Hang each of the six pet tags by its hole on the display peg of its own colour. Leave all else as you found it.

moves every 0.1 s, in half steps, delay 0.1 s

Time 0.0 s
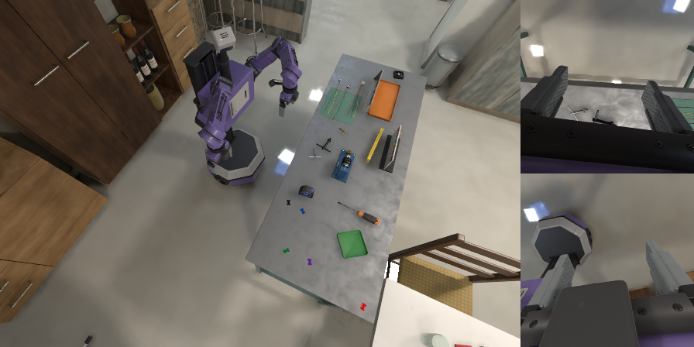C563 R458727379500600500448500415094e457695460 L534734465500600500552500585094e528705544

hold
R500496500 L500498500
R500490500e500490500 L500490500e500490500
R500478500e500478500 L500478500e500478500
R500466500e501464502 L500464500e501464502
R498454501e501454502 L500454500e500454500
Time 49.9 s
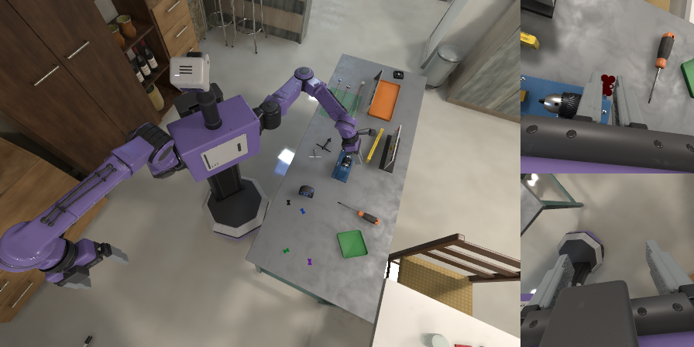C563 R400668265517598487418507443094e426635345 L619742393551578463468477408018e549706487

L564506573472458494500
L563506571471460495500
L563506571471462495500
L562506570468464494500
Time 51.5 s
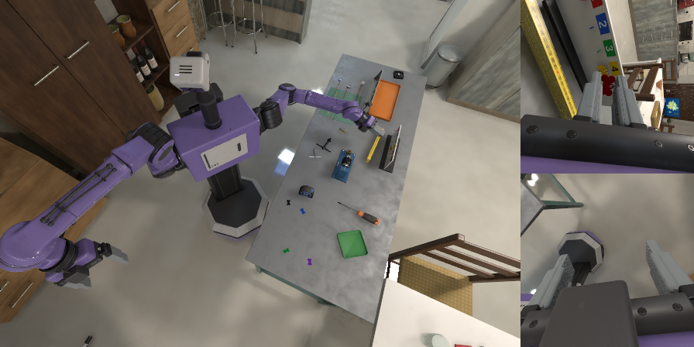C563 R400668265517598487418507443094e426635345 L658749437584544468522419446018e535734486

L550532556463480491500e507522486
L547530551466482491500
L542530547470484493500e514510489
L538526540472488494500e517498494
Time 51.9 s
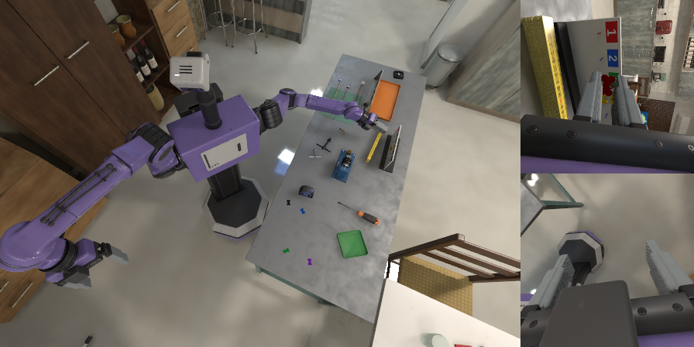C563 R400668265517598487418507443094e426635345 L665753445589534470523409464018e536736485

L533526533475490495500e519490497
L530524528477490494500e521490496
L530522524478492495500e523488495
L534520516478492495500e532486491
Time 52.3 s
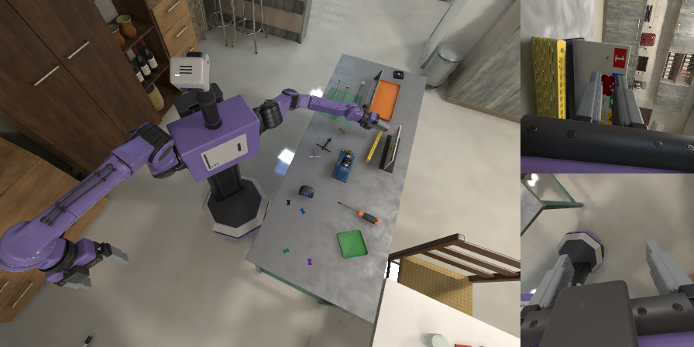C563 R400668265517598487418507443094e426635345 L672758451592526471521404482018e540735483

L539518513480492494500e534504478
L539514506485492495500e531518471
L534512502489494498500e524526468
L522506498494498499500e516518478
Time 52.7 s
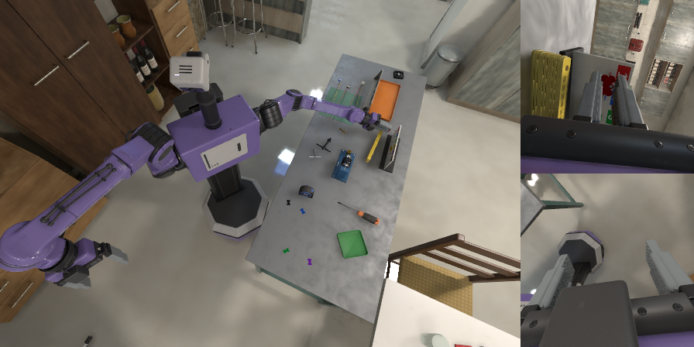C563 R400668265517598487418507443094e426635345 L678761453594520472519402493018e545737479

Le510508489
hold
hold
hold
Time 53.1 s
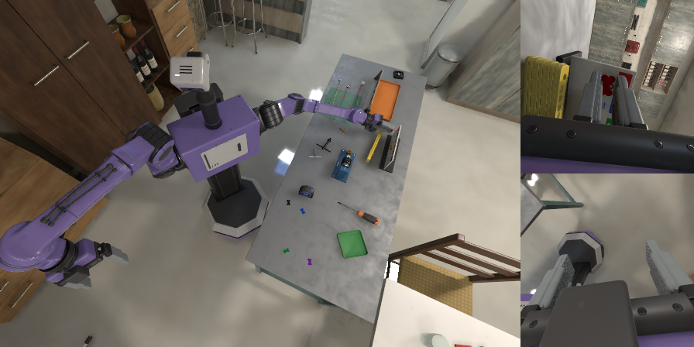C563 R400668265517598487418507443094e426635345 L680761452594520472519402494018e546738478

hold
L503502498
L507502496
L508502495
L509502496
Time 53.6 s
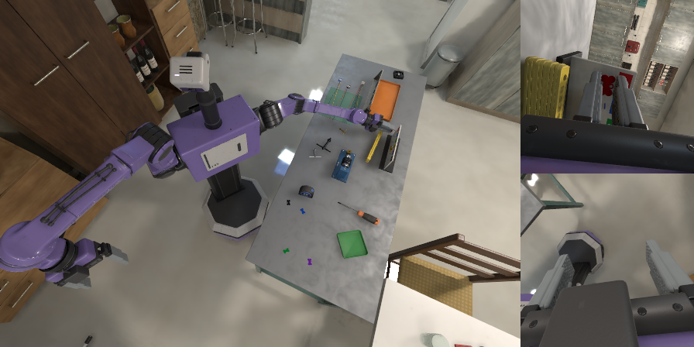C563 R400668265517598487418507443094e426635345 L680762452594520472519402494018e547738477

L509502496
L509502496
L508502495
L508500495
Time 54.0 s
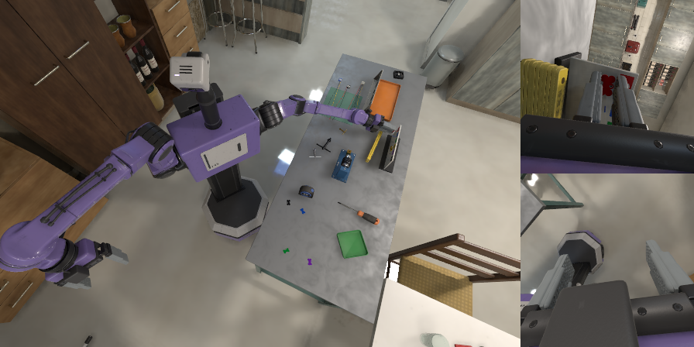C563 R400668265517598487418507443094e426635345 L682762451594520472519402494018e548739476

L508500495
L509500496
L508502497
hold
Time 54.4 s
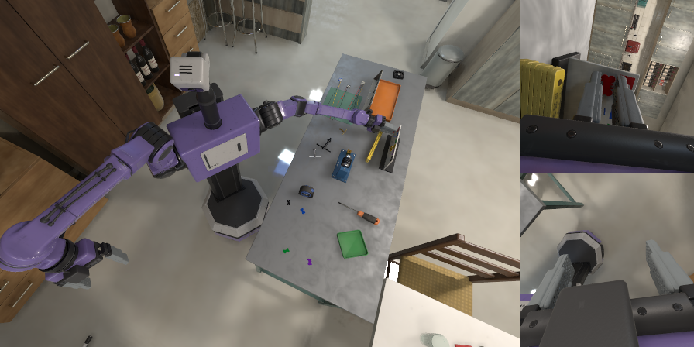C563 R400668265517598487418507443094e426635345 L684762451594520472519402494018e549739474

L503500498
hold
hold
hold
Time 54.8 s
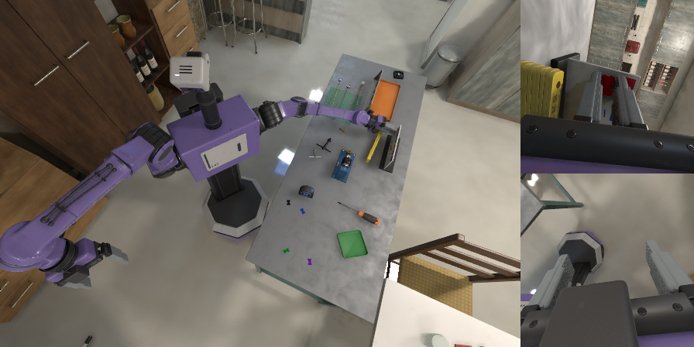C563 R400668265517598487418507443094e426635345 L684762450594520472519402494018e550740474

L498500501500500500508
hold
L497500502
L486496504503500501500
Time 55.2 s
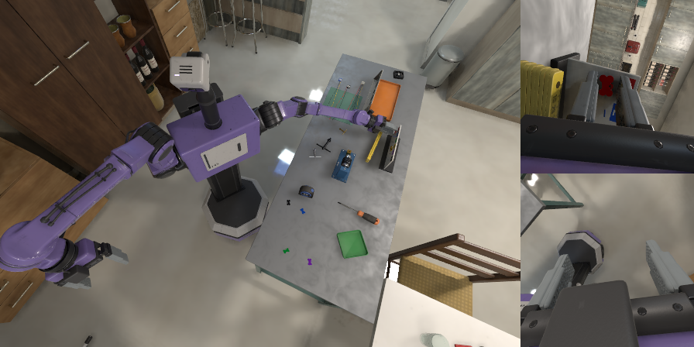C563 R400668265517598487418507443094e426635345 L684762450594520472519402494026e549740474

L474492507507500503500
L468484509512502504500
L464484499516506506500e508370561
L466486491517508508500e513360546
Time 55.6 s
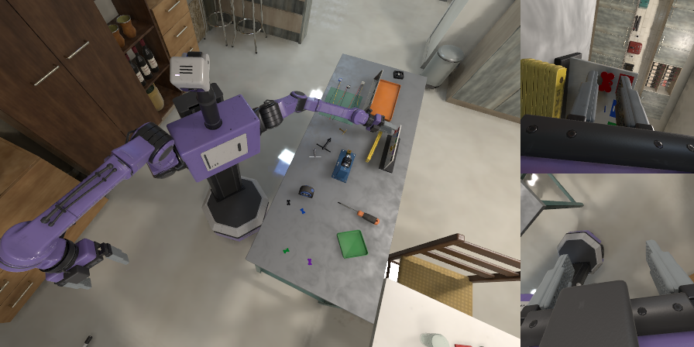C563 R400668265517598487418507443094e426635345 L681761452594522473520402491026e548733480

L464490481518510512500e517358530
L458488472521514518500e515356516
Re498500501 L450484466526518521500e515360505
L436476453529524527500
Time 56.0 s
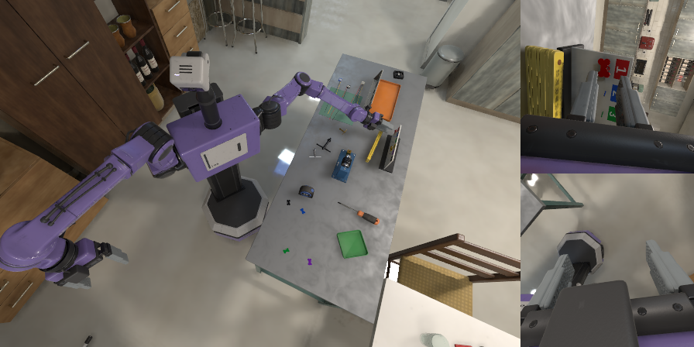C563 R400668265517598487418507443094e426635345 L674758449590531470526406479026e551704487

L419468433532532532500
L403466415535542537500
L390468402537550538500
L383474397535554537500
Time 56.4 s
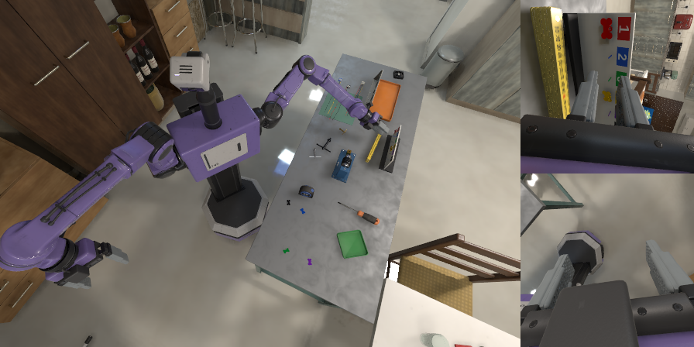C563 R400668265517598487418507443094e426635345 L663754441579549464535415461026e550686485

L381482396533556533500
L380488399533558529500e486458490
L380490399531560525500e492466488
L380492399528560522500e499470487
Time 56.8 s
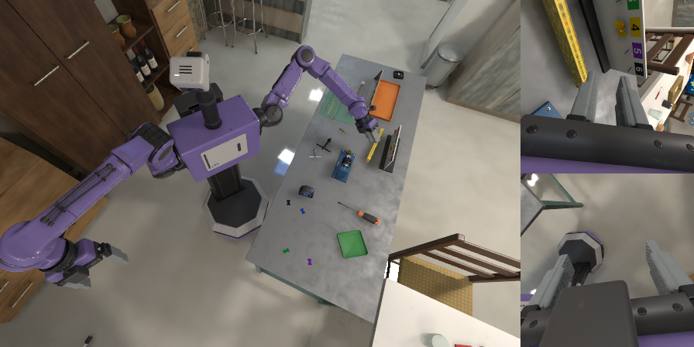C563 R400668265517598487418507443094e426635345 L642751422553572454532434433026e547673482

L380492399528560518500e504472483
L381492400526560514500e510478482
L383492399525560510500e515480479
L386492400523558506500e520484475
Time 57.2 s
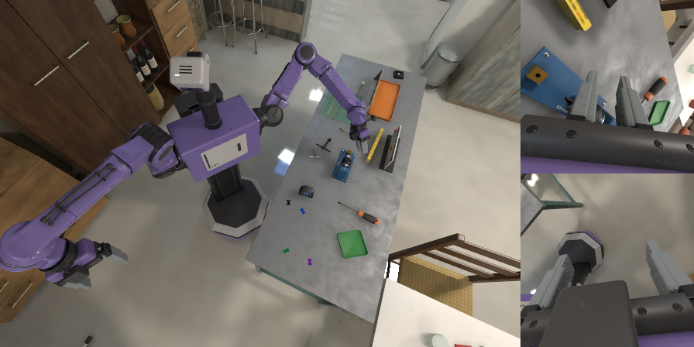C563 R400668265517598487418507443094e426635345 L625750407532582453516446417026e548670480

L387494399524556504500e527482468
L388496401523554499500e533484462
L390498399524554496500e540488455
L390502399526554495500e553508456
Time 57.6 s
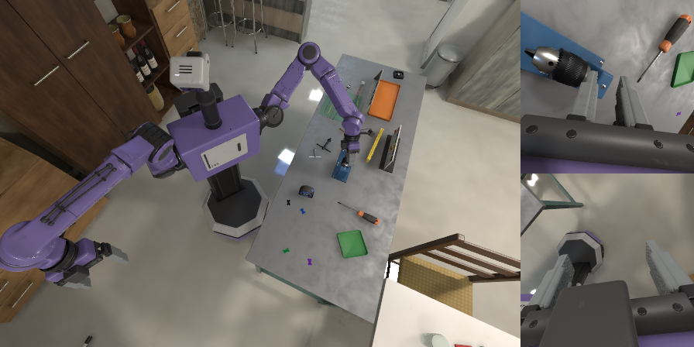C563 R400668265517598487418507443094e426635345 L605749389514590458486460409026e553666473

L393504400525552494500e569542456
L396506401526550493500e585578455
L399508403525550491500e600630448
L402512406525548491500e605686427
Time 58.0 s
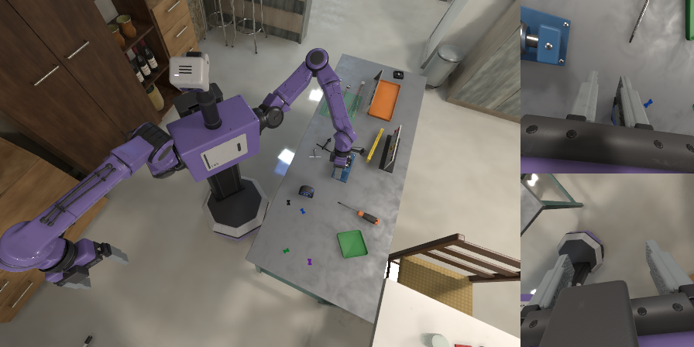C563 R400668265517598487418507443094e426635345 L587750372506595469459474413026e566676466

L402516406525548491500e598724394
L400524407525548491500e574714360
L394536409528550492500e550666337
L393546415528552492500e530604336
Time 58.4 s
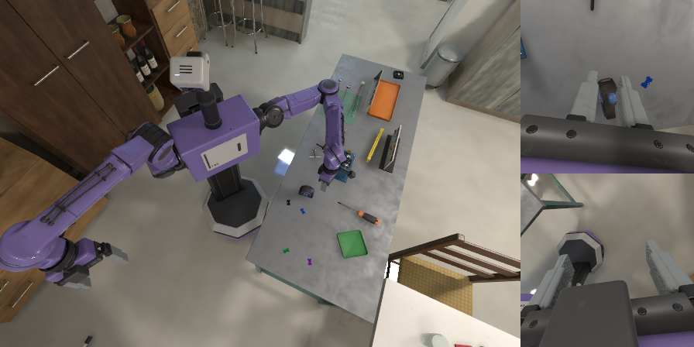C563 R400667265517598487418507443094e426635345 L572754358504598482435488425026e580709447

L399552425527552494500e515562350
L414556441524548496500
L434558457518542503500
L457554473512532504500
